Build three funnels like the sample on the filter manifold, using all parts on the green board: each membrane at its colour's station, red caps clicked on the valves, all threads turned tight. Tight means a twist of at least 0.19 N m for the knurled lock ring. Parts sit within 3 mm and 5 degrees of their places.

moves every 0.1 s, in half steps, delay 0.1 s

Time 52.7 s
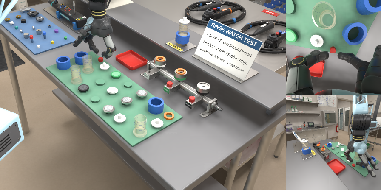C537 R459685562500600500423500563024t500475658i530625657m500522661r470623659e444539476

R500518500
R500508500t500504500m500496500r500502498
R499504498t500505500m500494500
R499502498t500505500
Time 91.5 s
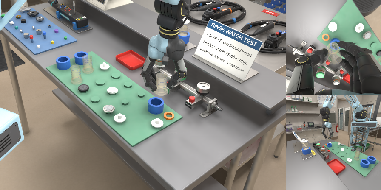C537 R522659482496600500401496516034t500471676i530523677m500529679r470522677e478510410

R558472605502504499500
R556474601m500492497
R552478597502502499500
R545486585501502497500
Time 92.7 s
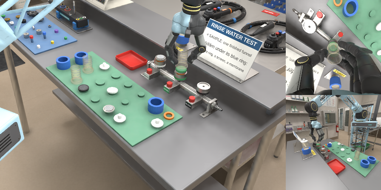C537 R541656515497600501402497519034t500471676i530523677m500529678r470522677e487530430

hold
R500510500501500502500
R500518500502500504500
R500520500
R500514500
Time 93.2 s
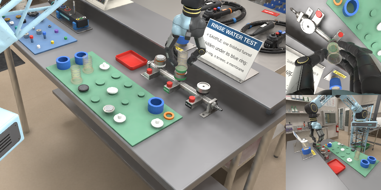C537 R541658515495600502402495519034t500471676i530523677m500529678r470522677e488532430

R498508501
R500504500
R500502500
hold
hold
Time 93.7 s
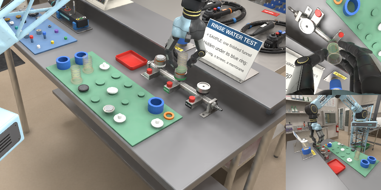C537 R541660515495600502402495519034t500471676i530523677m500529678r470522677e488533430

R500500500t500502499m500497499
Rt500501500m500500501
Rt500499500i500501500m500501500r500501500
Rt500499500
Rt500498500i500502500m500501499r500502500
Rt500498500i500502500r500502500
R500498500t500494500i500506500m500505500r500506500
Rt500494500i500509500m500506500r500509500
Ri500509501m500504500r500509501
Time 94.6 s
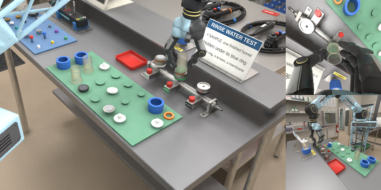C537 R541660515495600502402495519042t500467676i530527677m500533678r470526677e488533430

R500498500m500501500
hold
Ri500501500
Rr500501500
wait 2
R499492498
R499482498
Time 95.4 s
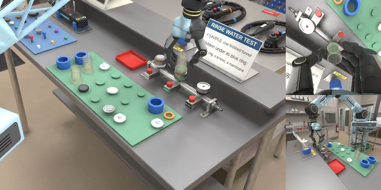C537 R541659515495600502402495519048t500463676i530534678m500535678r470534678e488533430

R500466500
R498454501
R500450500
R500452500498500501500
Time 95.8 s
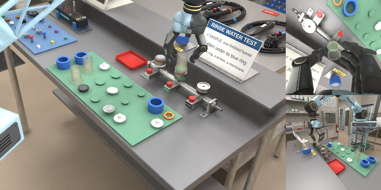C537 R541654515495600502402495519048t500463676i530534678m500535678r470534678e487530429

R502462499
R500474500
R500486500
hold
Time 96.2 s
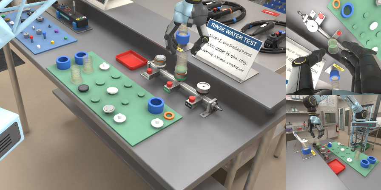C537 R541646515495600501402495519048t500463676i530534678m500535678r470534678e485526428

hold
hold
hold
hold
R499502498
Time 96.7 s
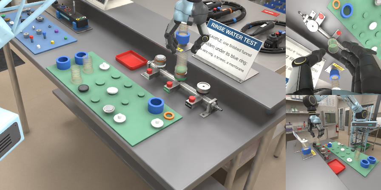C537 R541645515495600501402495519048t500463676i530534678m500535678r470534678e485526428

hold
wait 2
Rt500497501i500505501m500502501r500505501
Rt500484505i500521503m500516504r500521503
Rt500463505i500552501m500534504r500552501
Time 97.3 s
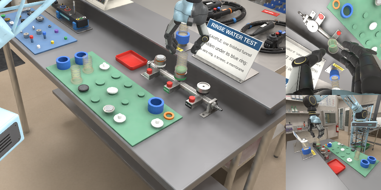C537 R541645515495600501402495519051t500462676i530536679m500536679r470537679e485526428

Rt500450500i500579482m500548500r500579482
Rt500457496i500567477m500539497r500567477
Rt500472494m500525495
Rt500488496i500517487r500517487
